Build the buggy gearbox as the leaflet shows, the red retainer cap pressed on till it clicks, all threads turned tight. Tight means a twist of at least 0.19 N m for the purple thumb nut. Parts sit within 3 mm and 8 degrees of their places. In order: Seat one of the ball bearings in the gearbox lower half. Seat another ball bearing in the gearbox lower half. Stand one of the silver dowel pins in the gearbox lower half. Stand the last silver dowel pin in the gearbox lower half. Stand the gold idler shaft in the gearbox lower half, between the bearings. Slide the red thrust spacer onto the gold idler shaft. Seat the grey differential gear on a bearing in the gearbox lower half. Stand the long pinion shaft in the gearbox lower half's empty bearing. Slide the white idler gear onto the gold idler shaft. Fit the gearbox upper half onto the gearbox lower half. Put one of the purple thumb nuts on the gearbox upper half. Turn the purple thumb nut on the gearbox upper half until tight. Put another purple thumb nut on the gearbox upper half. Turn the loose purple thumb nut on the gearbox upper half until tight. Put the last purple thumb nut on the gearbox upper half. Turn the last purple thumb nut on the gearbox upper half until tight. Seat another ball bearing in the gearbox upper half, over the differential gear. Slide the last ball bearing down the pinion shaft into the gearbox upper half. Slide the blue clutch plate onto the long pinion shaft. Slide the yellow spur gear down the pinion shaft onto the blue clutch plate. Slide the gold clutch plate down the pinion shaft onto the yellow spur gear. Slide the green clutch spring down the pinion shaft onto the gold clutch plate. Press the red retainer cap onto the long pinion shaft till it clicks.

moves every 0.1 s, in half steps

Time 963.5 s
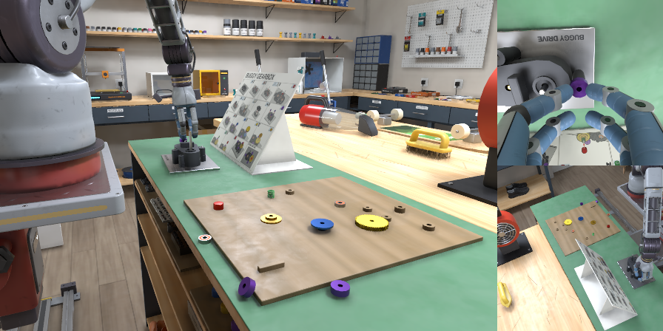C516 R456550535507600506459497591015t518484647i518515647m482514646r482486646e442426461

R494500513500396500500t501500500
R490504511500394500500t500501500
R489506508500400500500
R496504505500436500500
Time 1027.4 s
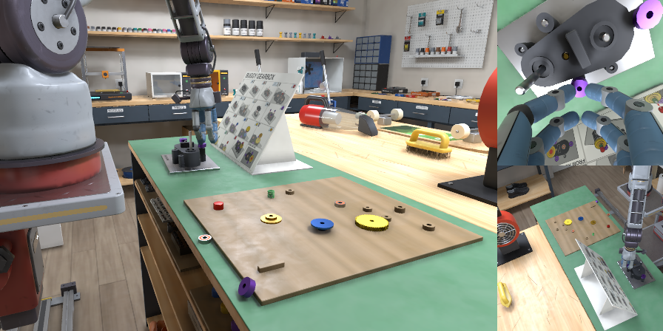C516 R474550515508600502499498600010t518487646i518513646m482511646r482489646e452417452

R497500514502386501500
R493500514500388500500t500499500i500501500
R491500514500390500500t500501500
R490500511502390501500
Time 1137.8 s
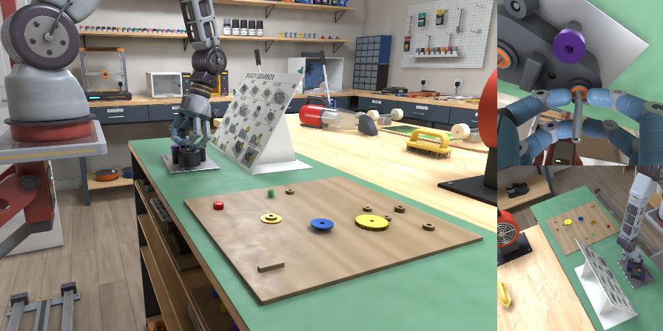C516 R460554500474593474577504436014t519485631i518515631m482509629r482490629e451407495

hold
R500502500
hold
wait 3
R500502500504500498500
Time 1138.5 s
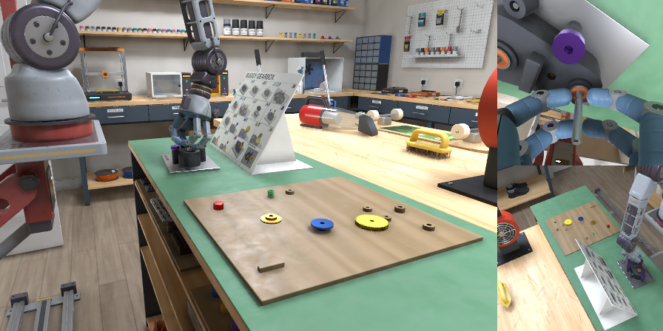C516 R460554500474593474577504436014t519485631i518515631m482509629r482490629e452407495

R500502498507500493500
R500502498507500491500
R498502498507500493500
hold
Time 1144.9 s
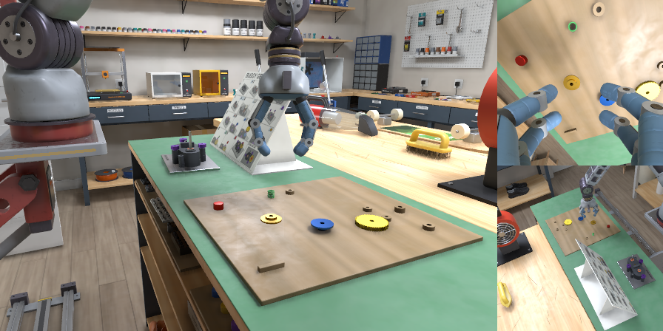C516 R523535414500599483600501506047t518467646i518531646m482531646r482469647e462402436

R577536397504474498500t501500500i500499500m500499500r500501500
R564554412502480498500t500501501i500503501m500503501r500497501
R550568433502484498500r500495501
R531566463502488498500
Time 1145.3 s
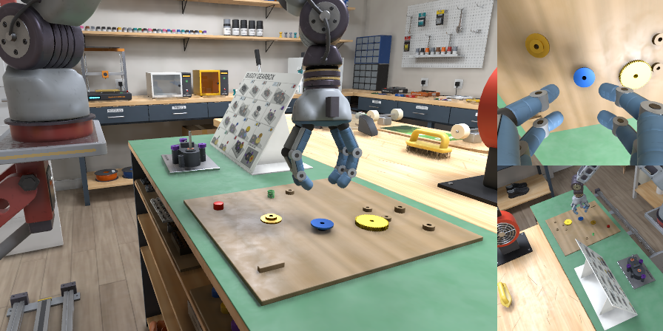C516 R536546395502599486598501521045t518469647i518530647m482530647r482470647e473415424

R515554483500492498500
R506530495
hold
hold
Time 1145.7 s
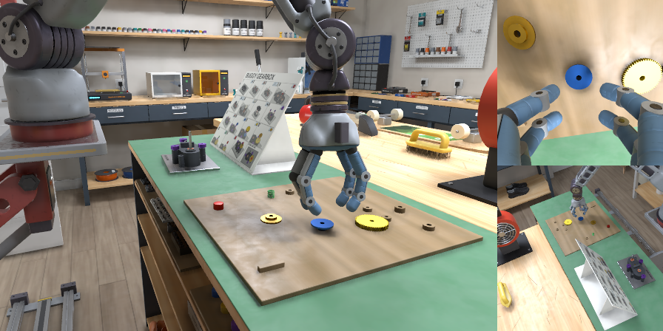C516 R538553393503599486597500524045t518469647i518531647m482530647r482469647e477420421

hold
R500512502
R498524500
R498536500
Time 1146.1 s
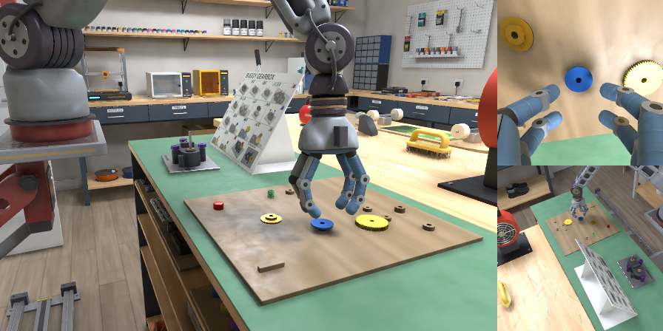C516 R538555393504599486597500524045t518469647i518531647m482530647r482469647e478422421

R498540498
R500536500
R500526500
R500512500
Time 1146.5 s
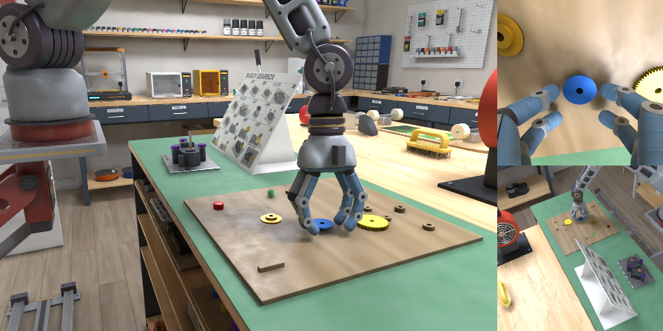C516 R538562393504599486597500524045t518469647i518531647m482530647r482469647e481426420

hold
hold
Rt500502500i500498500m500498500r500502500
Rt500506500i500494500m500495500r500506500
Rt500509500i500491500m500491500r500509500
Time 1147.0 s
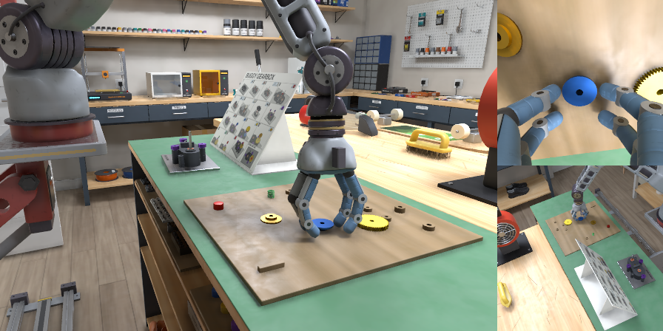C516 R538563393504599486597500524041t518472647i518529647m482529647r482471647e481426420

Rt500506500i500489500m500489500r500511500
Rt500501500i500499500m500495500r500505500
Rt500503499i500497499
R500502500t500507498i500492497m500496498r500504498
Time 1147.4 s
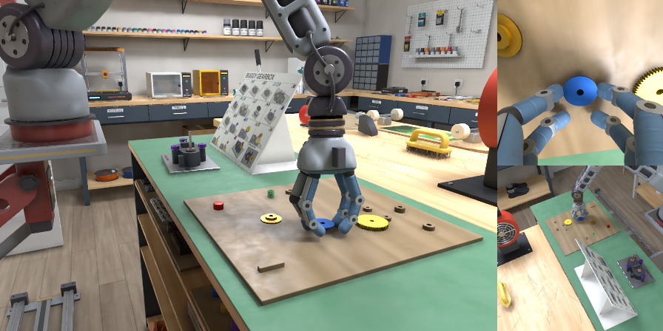C516 R538563393504599486597500524036t518475647i518526647m482521647r482480647e481426420

Rt500509497i500488496m500493497r500507497
R500500500i500489497
R500492500
R500484500
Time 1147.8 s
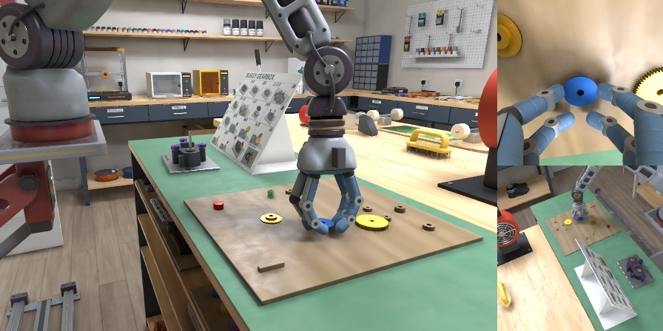C516 R538563393504599486597500524033t518476647i518525647m482514644r482486644e481426420

R500476500
R500476500
R500482500
hold
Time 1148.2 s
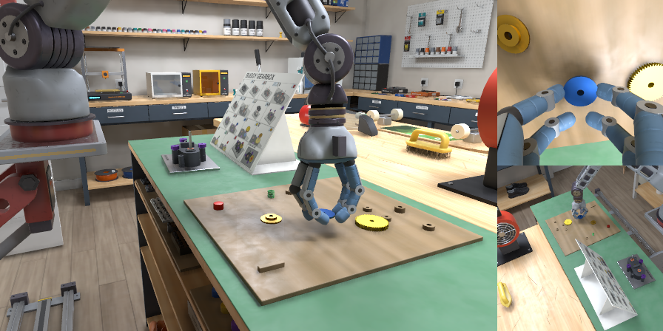C516 R538558393504599486597500524033t518476647i518525647m482514644r482486644e479423421

hold
hold
R500478500
R496454504
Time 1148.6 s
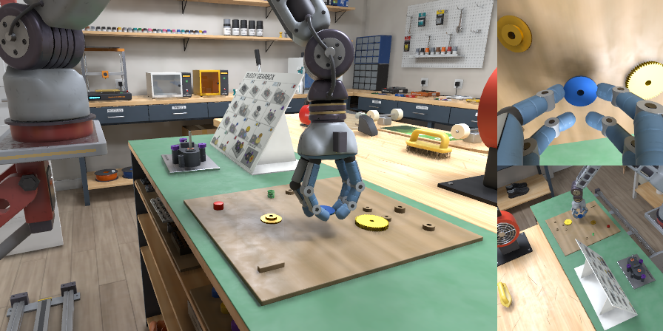C516 R538555393504599486597500524033t518476647i518525647m482514644r482486644e478422421

R487424517
R477412534
R459410558
R445424579
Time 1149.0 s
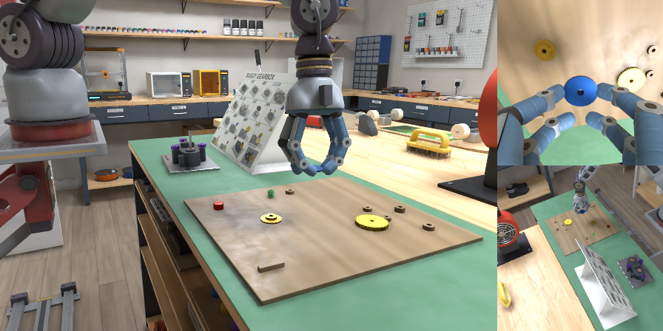C516 R532538402504599486597499524033t518476647i518525647m482514644r482486644e468409427

R432444596
R427464605
R423480609502502502500
R421490609
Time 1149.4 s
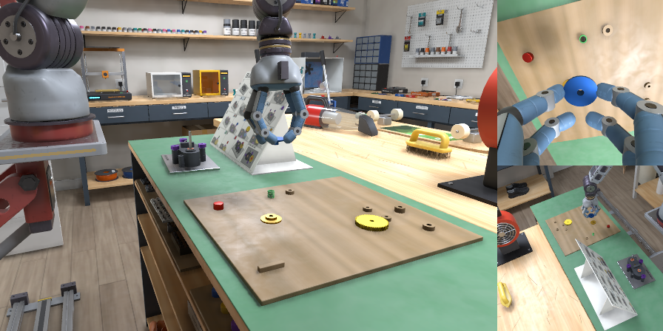C516 R516530424504599486597499524033t518476647i518525647m482514644r482486644e455397439

R421498609
R421500609
R421500609
R421500609
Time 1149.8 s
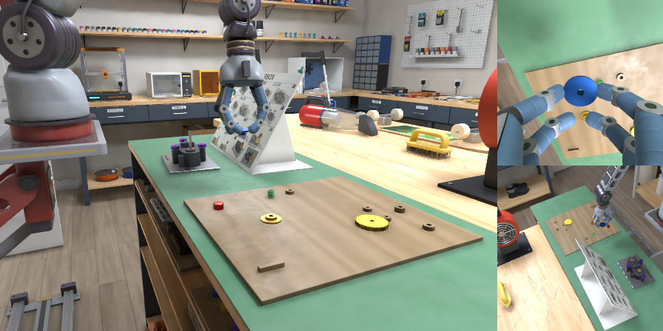C516 R502530444504599486597499524033t518476647i518525647m482514644r482486644e446391450

R423500609
R423500609
R421502609
R421502609502502502500
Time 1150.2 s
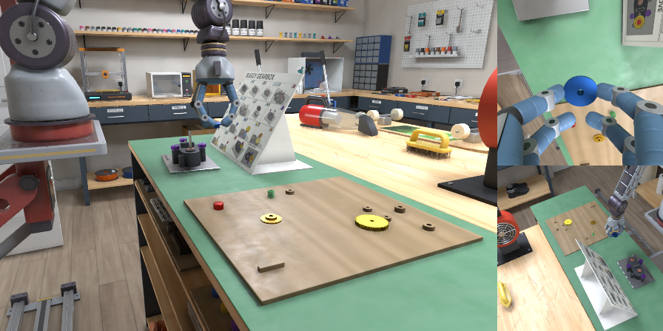C516 R484531470504599486597499524033t518476647i518525647m482514644r482486644e437387461

R424504611
R425506609
R431512601
R440516588
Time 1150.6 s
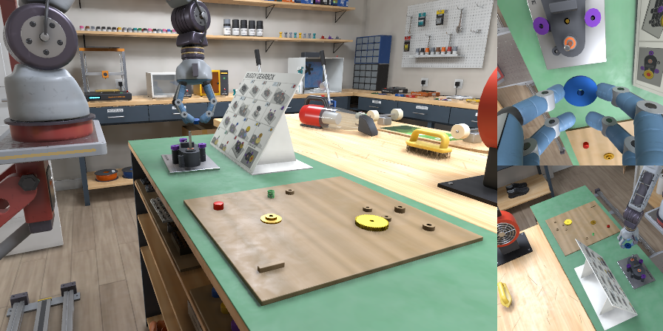C516 R468532492504599487597499523033t518476647i518525647m482514644r482486644e430387472

R458524564
R473526539
R490518519
R497506506
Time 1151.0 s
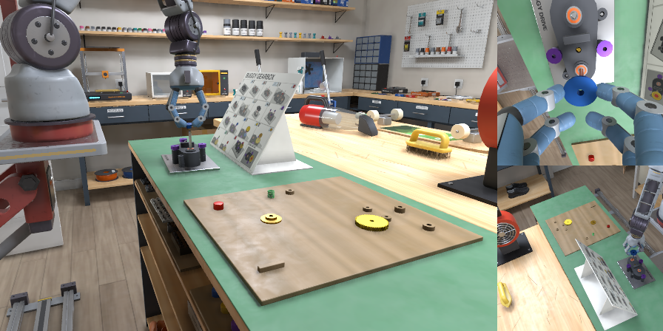C516 R463536499503599487597500523033t518476647i518525647m482514644r482486644e430389479

hold
hold
R502508500
R504514502
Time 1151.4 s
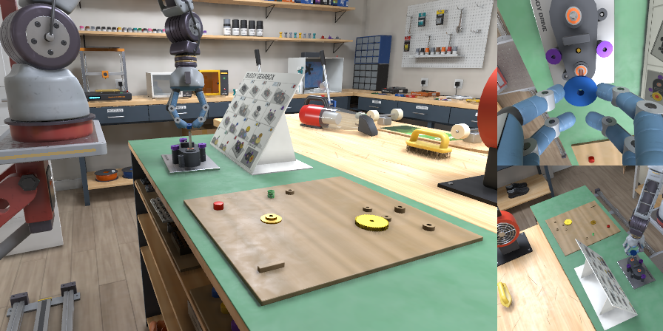C516 R464537499503599487597500523033t518476647i518525647m482514644r482486644e431389479

R504514502
R502510500
R500506500
hold
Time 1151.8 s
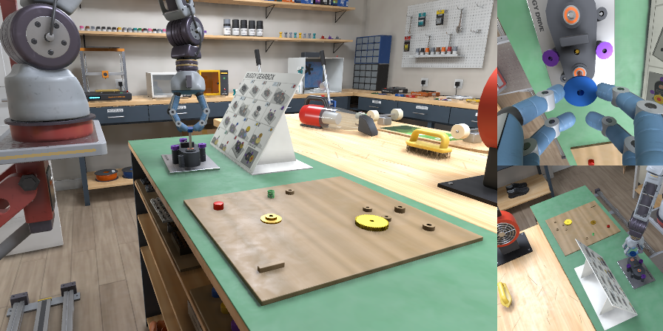C516 R464539500503599488597500523033t518476647i518525647m482514644r482486644e433391481

hold
hold
R500514500
R500528500
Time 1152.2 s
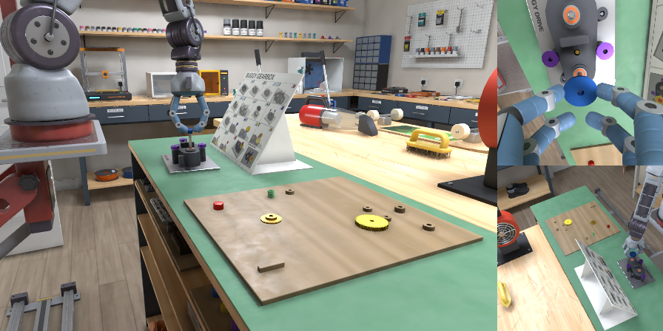C516 R464540500503599488597500523033t518476647i518525647m482514644r482486644e434391482

R500542500
R500546500
R500544500
R500532500
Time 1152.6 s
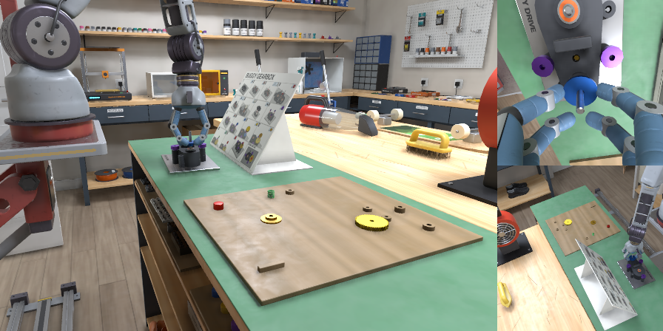C516 R464550500503599487597500523033t518476647i518525647m482514644r482486644e440397488

R500516500
R500506500
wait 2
Rt500504499i500495499
Rt500499500i500499500
Ri500501500m500501500r500499500
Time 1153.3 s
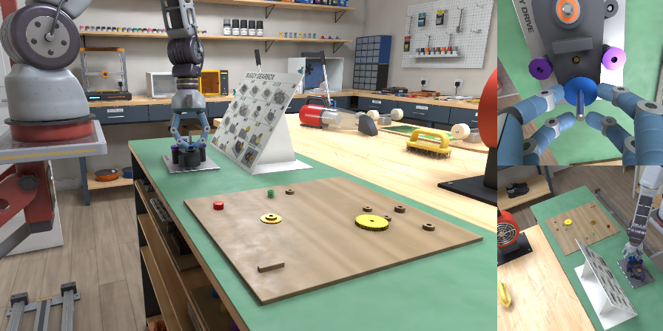C516 R464551500503599488597500523035t518475647i518526647m482514644r482486644e442398490

hold
Rt500499500i500501500m500502500r500498500
Ri500501500m500502500r500498500
Rt500495500i500505500m500506501r500494501
Rt500492500i500508500m500514502r500486502
Rt500490500i500510500m500518502r500482502
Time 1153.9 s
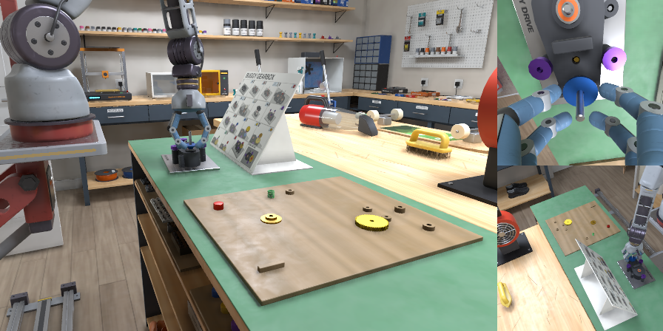C516 R464551500503599488597500523045t518470647i518531647m482521645r482480645e442398490

Rt500491500i500509500m500517502r500483502
Rt500495500i500505500
Ri500501499
hold
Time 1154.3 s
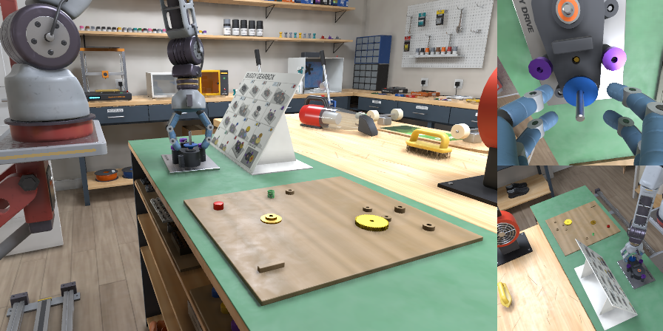C516 R464551500503599488597500523060t518462647i518538646m482537647r482463647e442398490

Ri500499500
Rm500501500r500499500
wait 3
R500488500
R500466500
R516450482500502500500
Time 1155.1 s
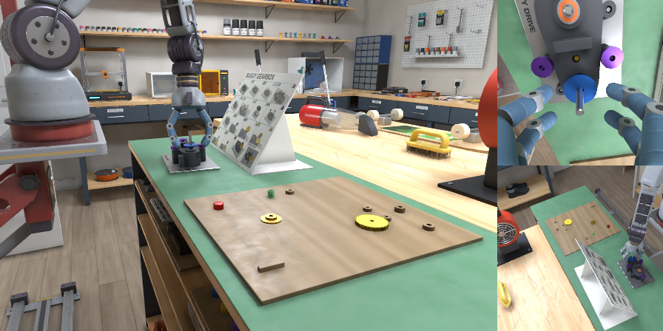C516 R464550500503599488597500523060t518462647i518538647m482538647r482463647e440396487

R544450454500504500500
R572460425500506500500
R586474410502506500500
R596488401502508500500
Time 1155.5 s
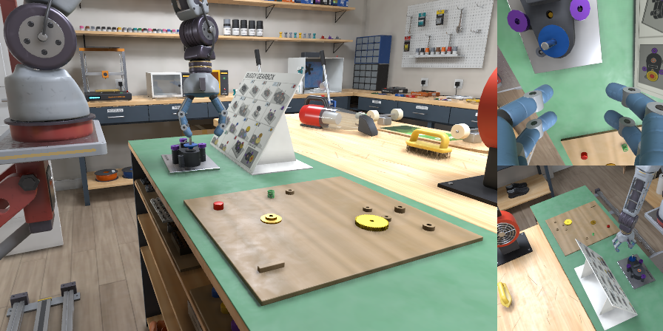C516 R475540489503599488598500520060t518462647i518538647m482538647r482463647e441392473

R597494397502508500500
R597498399502510500500
R597500399502510500500
R597502397500510500500
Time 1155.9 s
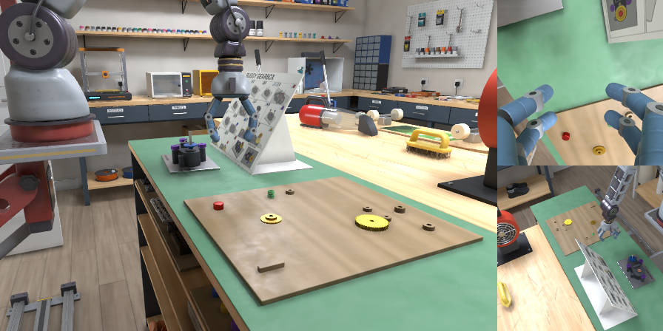C516 R497539465501600491599500513060t518462647i518538647m482538647r482463647e451394460

R597502397500510500500
R597502399502510500500
R597502399502512500500
R597502397502512498500
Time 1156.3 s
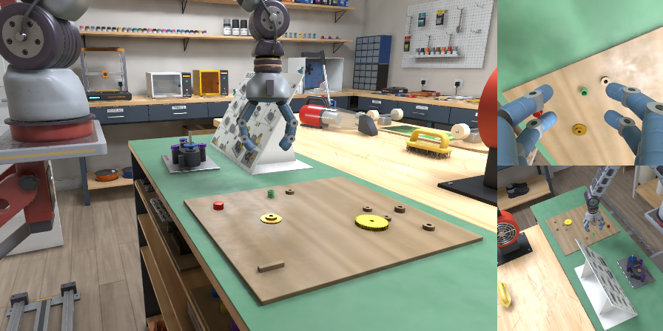C516 R517539443500600493600500505060t518462647i518538647m482538647r482463647e461400448

R597502397502510498500
R597504399502510500500
R597506399502510500500
R595512399502510500500
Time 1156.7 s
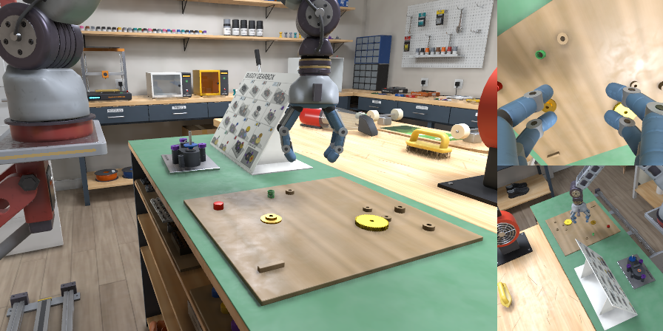C516 R538540421499600495600501497060t518462647i518538647m482538647r482463647e472411436

R595518399502508498500
R590532408502508498500
R577548419500506498500
R557558441500504498500
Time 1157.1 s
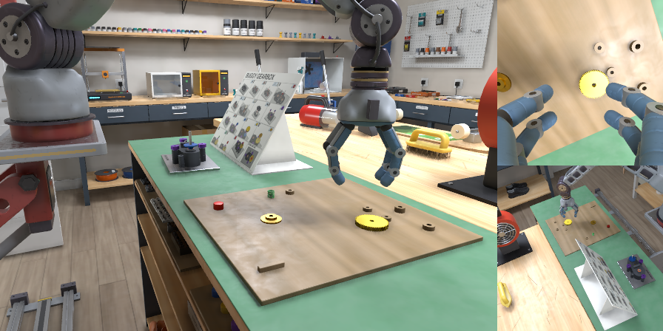C516 R556546402499600497600501492060t518462647i518538647m482538647r482462647e483427424

R533558467500504498500
R513540487
R504520498
R500504500
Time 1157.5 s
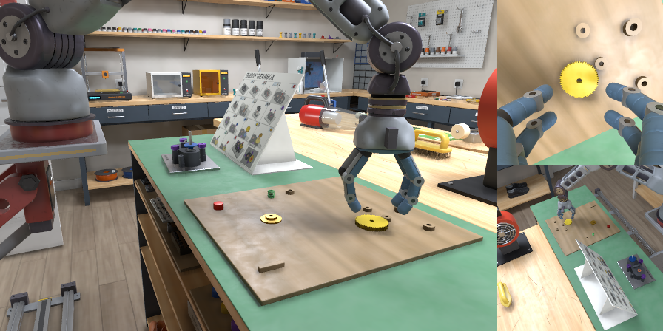C516 R560554397499600497599500490060t518462647i518538647m482538647r482463647e487436421

hold
hold
R500510500
R500522500
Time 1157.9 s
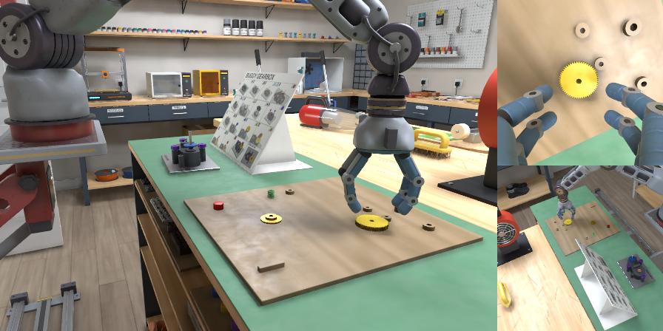C516 R560555397500600497599500490060t518462647i518538647m482538647r482463647e487436421

R498534500
R498538498
R498534498
R500524500
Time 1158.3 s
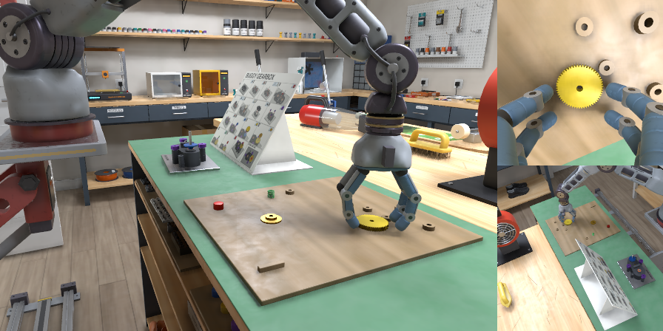C516 R560562397500600497599500490060t518462647i518538647m482538647r482463647e489441420

R500512500
hold
Ri500501500
hold
Rt500502500i500498500m500498500r500502500
Rt500505500i500495500m500495500r500505500
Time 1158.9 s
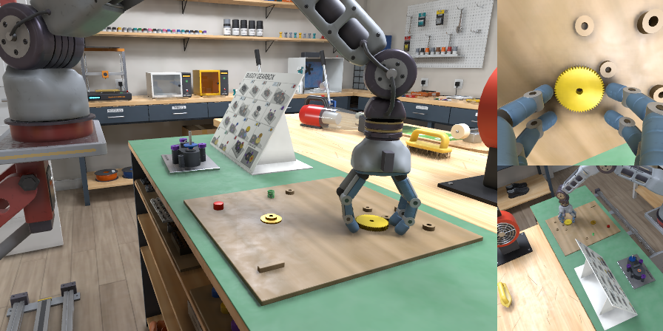C516 R560564397500600497599500490059t518462647i518538646m482538647r482463647e490442420

Rt500509500i500491500m500491500r500509500
Rt500510500i500488500m500489500r500511500
Rt500511500i500488500m500489500r500507500
Rt500500499i500500499m500495500r500505500
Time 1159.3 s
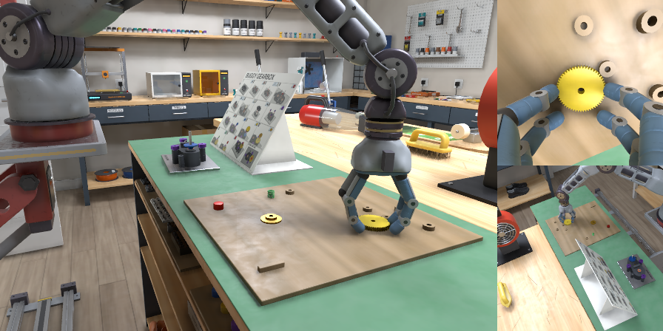C516 R560563397500600497599499490050t518469648i518535647m482527647r482473647e490441420

Rt500503499i500497499m500498499r500502499
Rt500507498i500491498m500495498r500507498
R500500500
R500494500
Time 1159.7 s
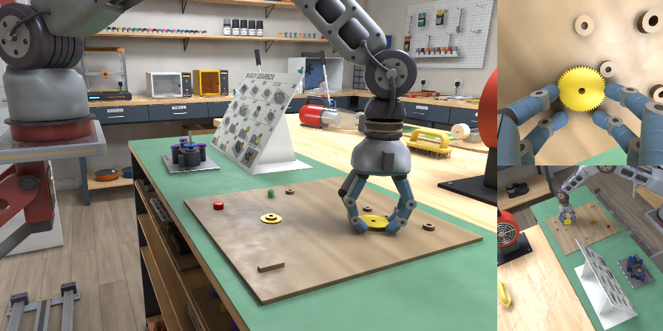C516 R560564397500600497599500490050t518469647i518535646m482522646r482477646e490442420

R500486500t500506499
R500476500
R500474500
R500482500
